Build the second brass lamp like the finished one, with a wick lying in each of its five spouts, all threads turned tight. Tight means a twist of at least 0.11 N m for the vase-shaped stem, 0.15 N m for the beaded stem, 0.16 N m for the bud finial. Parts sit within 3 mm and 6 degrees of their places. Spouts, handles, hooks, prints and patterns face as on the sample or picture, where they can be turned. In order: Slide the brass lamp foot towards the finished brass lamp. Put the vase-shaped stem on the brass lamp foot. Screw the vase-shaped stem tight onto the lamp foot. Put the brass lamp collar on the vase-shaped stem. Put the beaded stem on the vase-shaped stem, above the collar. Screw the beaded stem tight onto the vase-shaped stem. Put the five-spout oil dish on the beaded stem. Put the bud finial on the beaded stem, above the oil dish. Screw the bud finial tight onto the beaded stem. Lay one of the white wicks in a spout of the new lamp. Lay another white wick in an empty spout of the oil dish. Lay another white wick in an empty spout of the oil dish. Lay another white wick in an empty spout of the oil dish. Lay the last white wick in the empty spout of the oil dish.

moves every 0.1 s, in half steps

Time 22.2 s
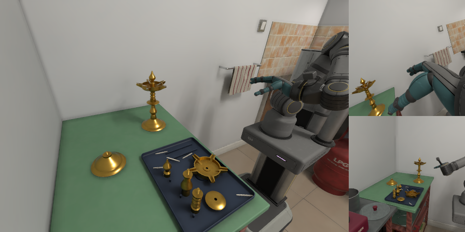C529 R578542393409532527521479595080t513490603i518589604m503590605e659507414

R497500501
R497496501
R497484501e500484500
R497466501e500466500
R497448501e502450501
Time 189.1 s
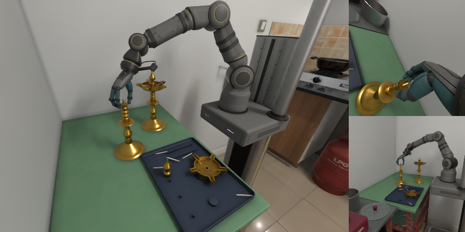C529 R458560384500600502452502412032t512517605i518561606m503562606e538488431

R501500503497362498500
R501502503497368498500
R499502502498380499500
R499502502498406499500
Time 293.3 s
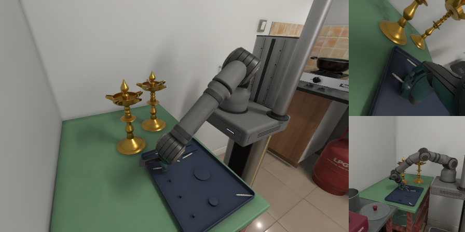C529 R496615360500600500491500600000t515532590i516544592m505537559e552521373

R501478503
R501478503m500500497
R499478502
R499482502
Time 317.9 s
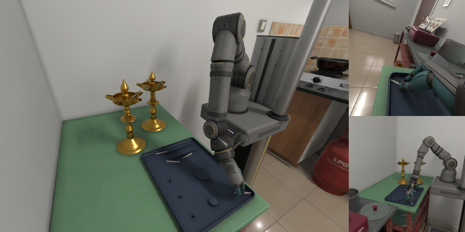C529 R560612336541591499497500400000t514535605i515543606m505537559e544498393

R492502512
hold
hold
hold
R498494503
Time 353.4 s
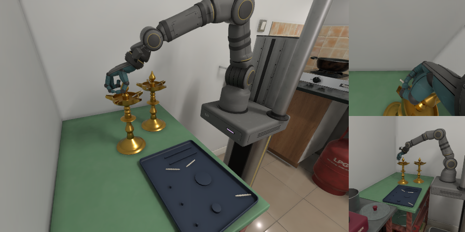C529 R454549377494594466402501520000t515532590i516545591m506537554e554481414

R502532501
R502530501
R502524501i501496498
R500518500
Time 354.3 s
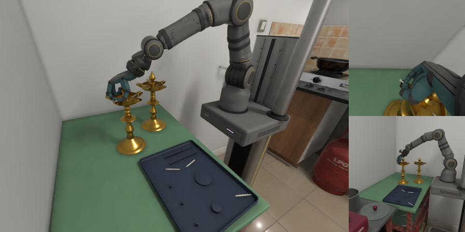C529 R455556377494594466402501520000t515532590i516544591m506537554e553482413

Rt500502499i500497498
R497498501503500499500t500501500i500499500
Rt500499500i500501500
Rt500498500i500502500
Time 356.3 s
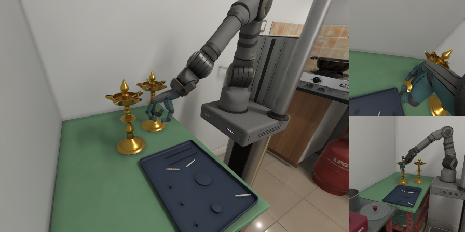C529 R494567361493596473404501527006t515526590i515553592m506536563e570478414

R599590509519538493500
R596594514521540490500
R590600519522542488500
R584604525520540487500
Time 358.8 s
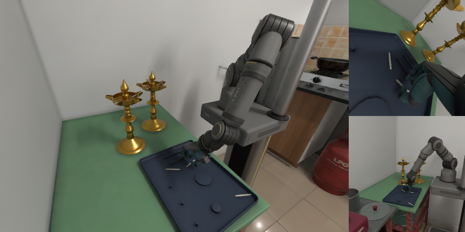C529 R521613365500600500428500570006t515526590i515553592m506536563e571499380

R493524496
R497520498
hold
R499506502
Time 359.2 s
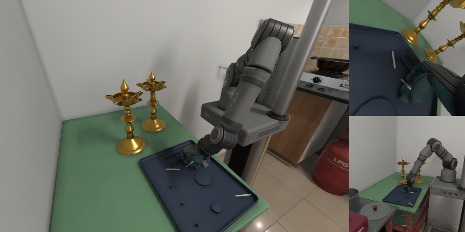C529 R520616365500600500428500570006t515526590i515552591m506536563e571502378

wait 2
Rt500502500i500498501
Rt500504501i500496501
hold
Ri500496501
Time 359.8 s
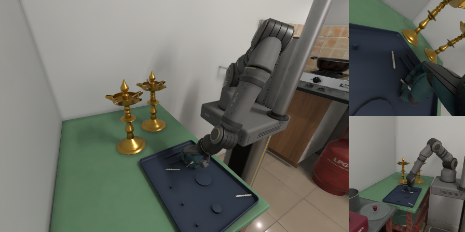C529 R520616365500600500428500570001t515529590i515549591m506536563e571502378

Rt500502500i500496501
Rt500502500i500496501
Rt500503500i500496500
Rt500503500i500496500
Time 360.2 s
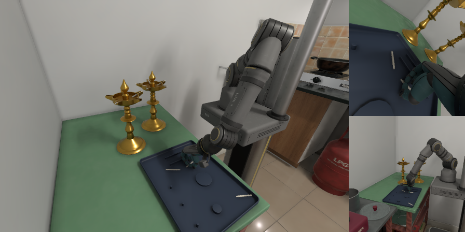C529 R520615365500600500428500570000t514531590i516545591m506536563e571502378

Rt500499500i500500501
Rt500502499i500498499m500500498
R500502500t501503498m500500497
R500496500i501497499
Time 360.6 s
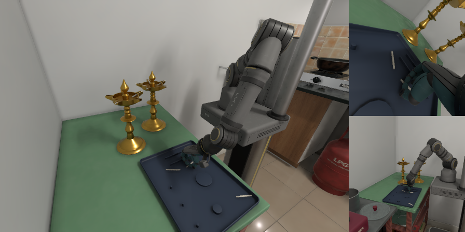C529 R520616365500600500428500570000t515531590i516544591m506536561e571502378

R499488502m500500497
R499482502m500500497
R499478502
R499478502t500503499m500500497
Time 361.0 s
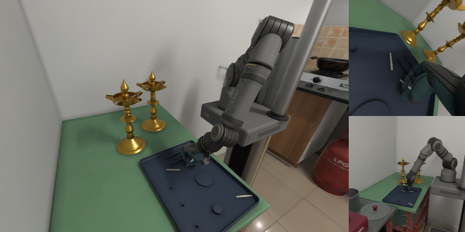C529 R520613365500600500428500569000t515531590i517544591m506536557e571501379

R499478502
hold
Rm500501498
hold
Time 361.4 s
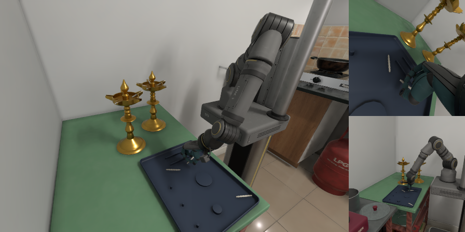C529 R520611365500600500428500569000t515532590i517544592m506537554e571499380

hold
R496472502
R490442505
R477406509
R464388515
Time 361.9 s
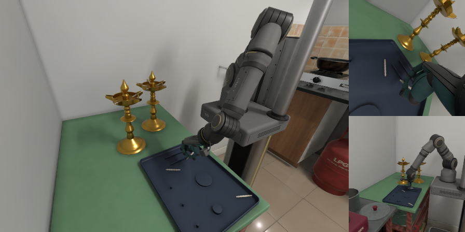C529 R519603365500600500428500569000t515532590i517544592m506538554e571494385

R451380521
R443382526500498500500
R440392528499492502500
R441406526498484503500
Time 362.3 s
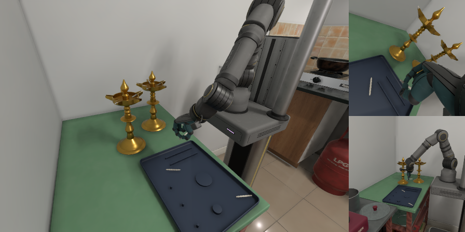C529 R511583369500600499427501568000t515532590i517544592m506538554e570484398

R450424523497472505500
R459440519495462504500
R466452516494454506500
R470460514492452505500i500496497
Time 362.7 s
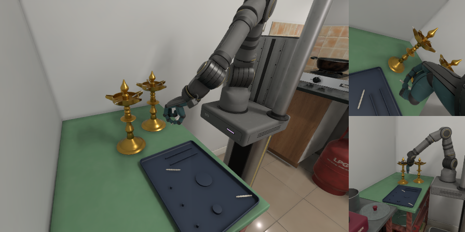C529 R503571372498600496415500553000t515532590i517544592m506538554e570479410

R470462514492452505500
R470464514491454504500
R470464514491454504500
R470466514492454502500
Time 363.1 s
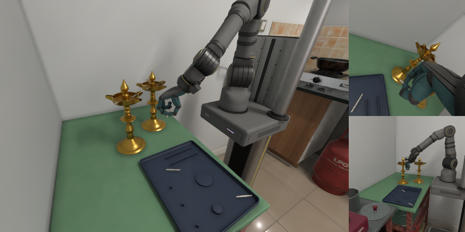C529 R498565374498600491404500527000t515532590i516544591m506537554e570476422

R470466514492452502500
R470468514490452501500
R470470514490452501500
R470470514491454499500
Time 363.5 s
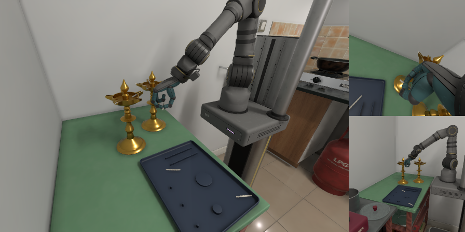C529 R493560376500599485400500499000t515532590i516544591m506537554e571476431

R468470513491454499500
R468470513491452499500
R465468513491452499500
R465470513491452499500e458514554
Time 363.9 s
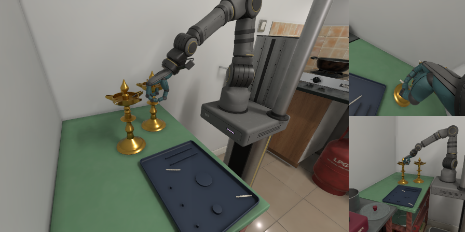C529 R488554378506598481404500472000t515532590i516544591m506537554e569476437

R465470513492452497500
R464474515492452495500
R463476517494452494500
R460476517493452496500
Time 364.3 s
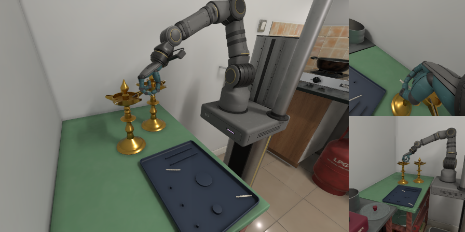C529 R483549380514597478415500447000t515532590i516544591m506537554e558481449

R459478516493452496500
R456480517493452493500
R453486518494454491500
R453496518495456492500
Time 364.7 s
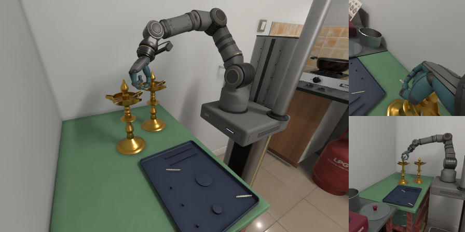C529 R477546383522595479431500427000t515532590i516544591m506537554e544491458

R463512514496462495500
R476522508498470496500
R489520502499482497500
R497510501
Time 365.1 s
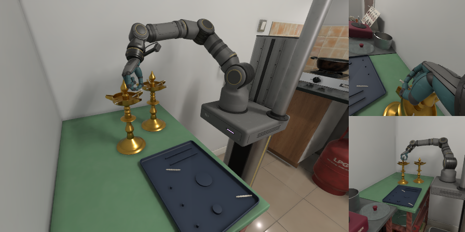C529 R471548385530594483450501414000t515532590i516544591m506537554e534501459

R500502500500498500500
hold
hold
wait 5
R501512498
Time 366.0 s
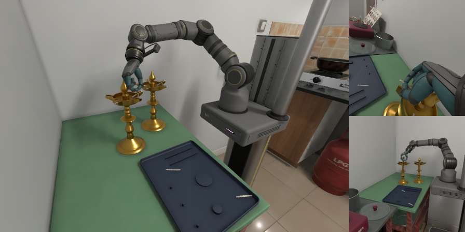C529 R471548385530594484450501413000t515532590i516544591m506537554e533501459

R501524498500498500500
R501532498
R499528497
R498522499
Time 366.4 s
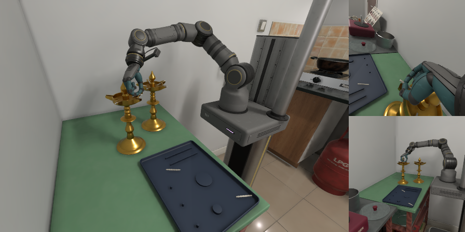C529 R471552385530594484451501413000t515532590i516544591m506537554e532502460

R500516500
R500510500
hold
hold
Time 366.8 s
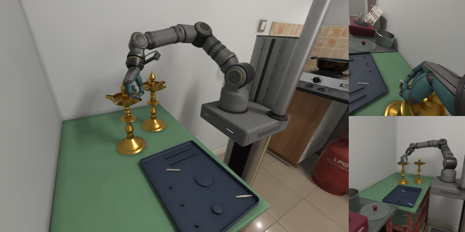C529 R471555385530594484451501413000t515532590i516544591m506537554e532503460

hold
R497500501
hold
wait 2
Rt501502500i501497498
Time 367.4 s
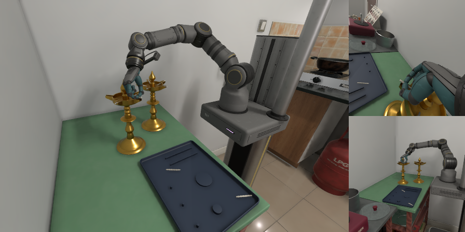C529 R471555385530594484451501413000t515532590i516544591m506537554e532503460

R499498502t500501500i500499499
R500498500501500503500t500499500i500501500
Ri500502500
R500494500t500498500i500502500
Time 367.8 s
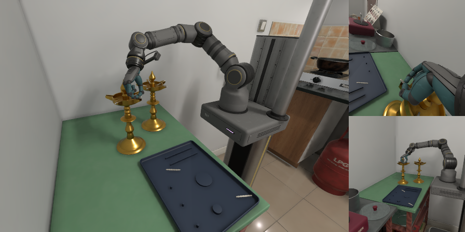C529 R471555385529594484451500413000t515531590i516545591m506537554e532503460

R499488502502500501500t500497500i500503500
R496476502t500495500i499507500m500499503
R494466501t500497500m500499506
R501462498499508502500m500499506
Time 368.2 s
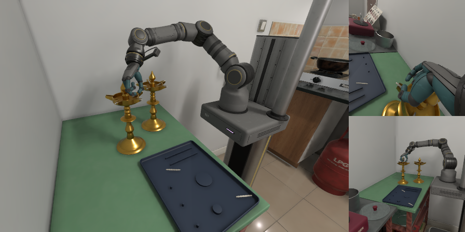C529 R471552385528595485451501413004t515527590i515551591m506536557e533502459

R512468493501516503500m500500505
R528484482502528504500
R541500474502538504500
R547514468502546504500
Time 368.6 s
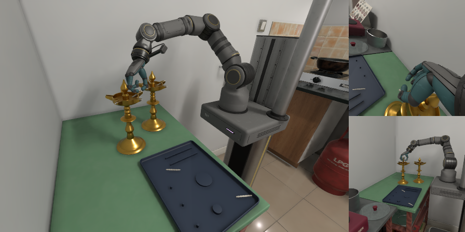C529 R475548382524595481437500422005t515526590i515553591m506536561e539495459

R547524468504548505500m500500501
R543528470505550503500
R542530472505548503500
R541530474505550503500
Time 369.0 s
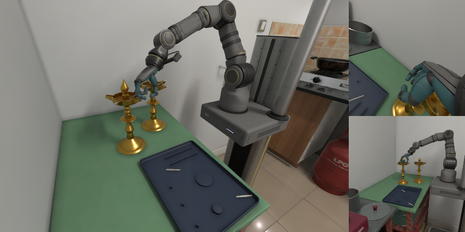C529 R482553377515596478417500444005t515526590i515553591m506536562e552484451

R537530476505548503500
R534530477505548503500
R531530477506548502500
R532534480506548502500
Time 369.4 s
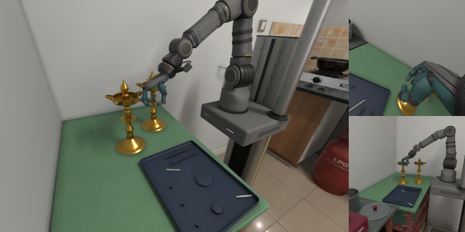C529 R487557373508597477406500466005t515526590i515553591m506536562e565477434

R532536480507548500500
R530536479506548499500
R528532478504548500500
R526532478504550500500
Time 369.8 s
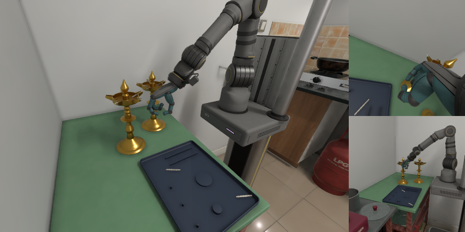C529 R493564369502598481400501497005t515526590i515553591m506536562e570476425

R525532480504550500500
R523534482504550500500
R525534480506550499500
R523536482506550499500
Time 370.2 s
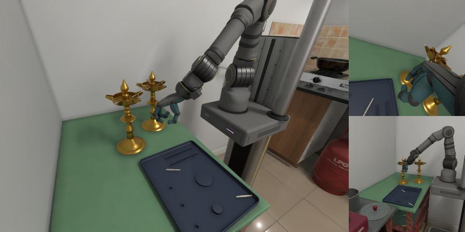C529 R498570366496599484403501526005t515526590i515553591m506536562e572478414

R523536482506550499500e523528415
R522538483506550499500e522534417
R521540485507548497500
R520540484505548496500
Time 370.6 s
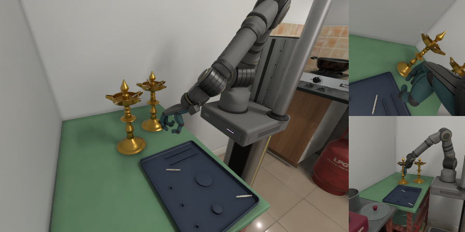C529 R501576364493599489413500550005t515526590i515553591m506536562e576483400

R519542486505548496500
R519542486503550495500
R518544487503550495500
R515546488504548493500
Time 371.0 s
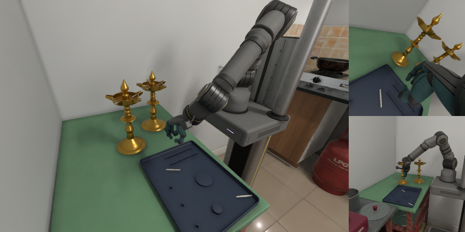C529 R505584361493600494434500575005t515526590i515553591m506536562e575490389

R515546488504548493500
R514548490504548493500
R513550491503550495500
R510554492502548494500
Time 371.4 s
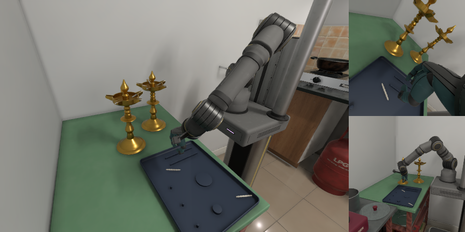C529 R507593359495600498459500591005t515526590i515553591m506536562e572499380

R510556492502548494500
R506558494502548494500
R505560496502546494500
R503554499500542496500
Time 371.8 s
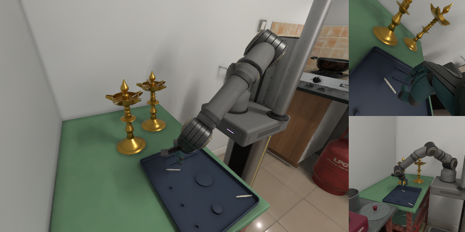C529 R509603358498600500485500599005t515526590i515553591m506536562e566509374

R501546498499532494500
R500528500499520497500
R499514502499510497500
hold
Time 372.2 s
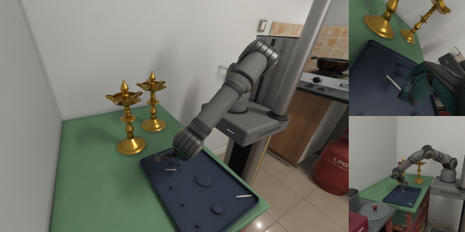C529 R509608358500600500498500600005t515526590i515553591m506536562e562515372

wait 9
R498500503
hold
hold
hold
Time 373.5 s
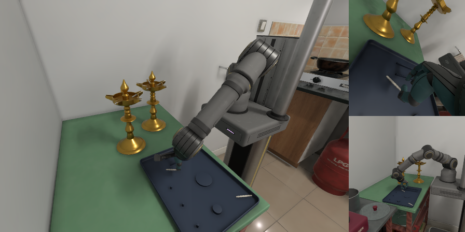C529 R509608358500600500498500600005t515526590i515553591m506536562e562515372

R500512500
R498526499
R498536499499502502500
R498534499
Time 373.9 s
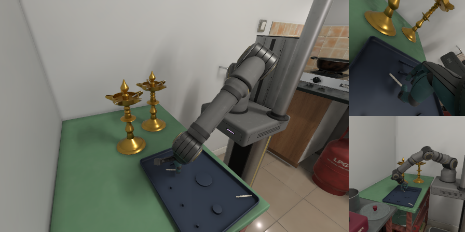C529 R509611358500600500498500600005t515526590i515553591m506536562e561518371

R500528500
R500522500
R499514502
hold
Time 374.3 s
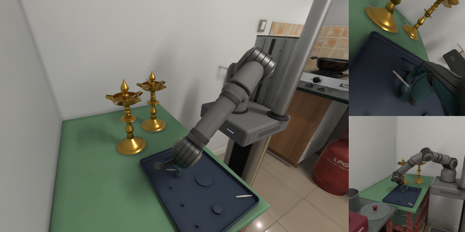C529 R509616357499600500499500600005t515526590i515552591m506536562e561520370

hold
Rt500502500i500499501
Rt500504500i500497501
hold
Rt500503501i500496501
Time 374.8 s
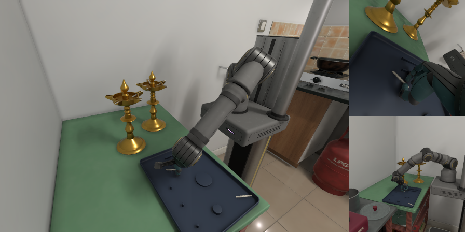C529 R509616358499600500499500600001t515530590i515550591m506536562e561520370

Rt500502501i500496501
Rt500502500i500496501
Rt500503500i500496501
Rt500503500i500496500
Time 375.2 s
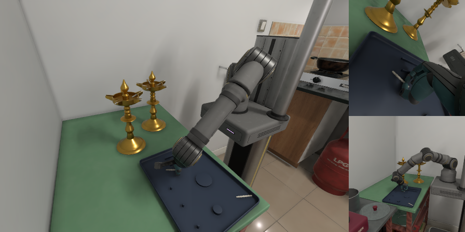C529 R509615358499600500499500600000t515532590i516545591m506536562e561520370

Rt500499500i500501500
Rt500501499i500499499m500500499
Rt500502498i500498499m500500497
R499496502
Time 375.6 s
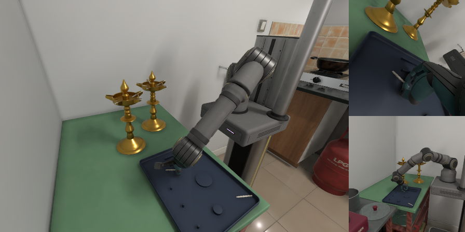C529 R509616358499600500499500600000t515532590i516545590m506536560e561520370

R499488502m500500497
R499482502m500500497
R499478502t501503499i501497499
R499476502m500500497
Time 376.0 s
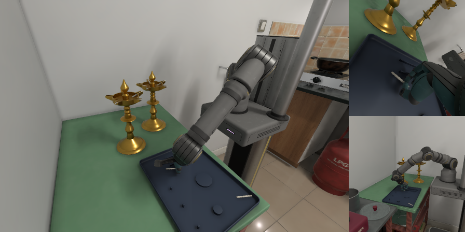C529 R509613358499600500499500600000t515532589i516545591m506537557e561519370

R499478502
R499484502m500500498
Rt500503499i500497498m500501498
hold
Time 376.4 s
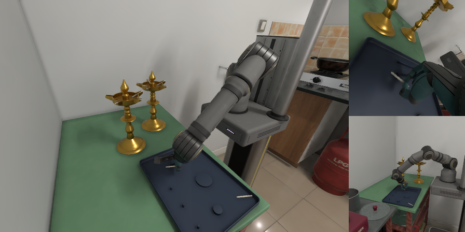C529 R509611358499600500499500600000t515532590i516545591m506537554e562517371

hold
R503480518501490498500
R507458538500480496500
R506430558500468496500
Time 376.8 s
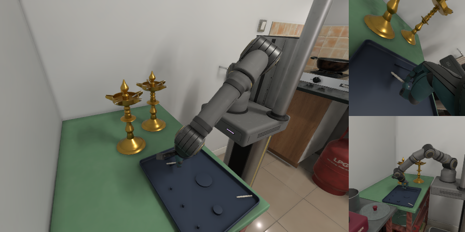C529 R510607361501600500492500600000t515532590i516545591m506538554e563513372

R504416569500460496500
R497410572502456497500
R491412570503452495500
R484416566503452495500
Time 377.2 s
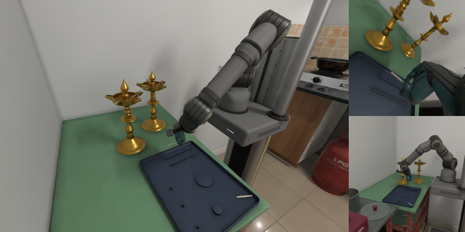C529 R509592373503600501466500594000t515532590i516545591m506538554e569497382

R480420561504452493500
R475422558503454495500
R470424554505454496500
R467426552505454496500
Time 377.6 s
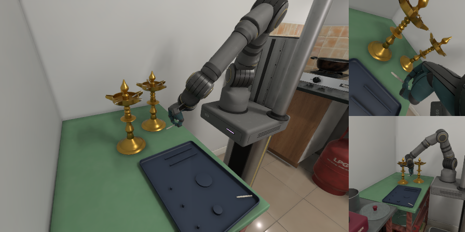C529 R505578382505600504442500581000t515532590i516545591m506538554e572486396

R464428548505454496500
R461430546505452496500
R458432544505452496500
R454434542506452499500
